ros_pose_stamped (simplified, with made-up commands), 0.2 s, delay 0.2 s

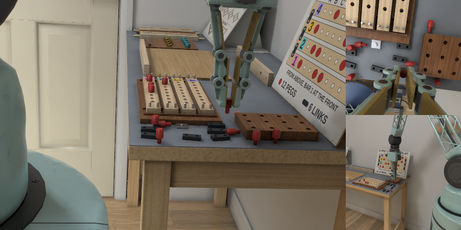R 566 -353 86, 0 0 -100, -1 -100 0, 12. Camera -285 -147 327, 94 -12 -32, -10 -99 6
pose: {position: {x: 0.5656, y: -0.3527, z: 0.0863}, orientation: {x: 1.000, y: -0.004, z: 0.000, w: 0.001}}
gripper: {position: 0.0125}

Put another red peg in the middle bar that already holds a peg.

pose: {position: {x: 0.6565, y: -0.3190, z: 0.0910}, orientation: {x: 1.000, y: -0.004, z: -0.001, w: 0.000}}
gripper: {position: 0.0000}
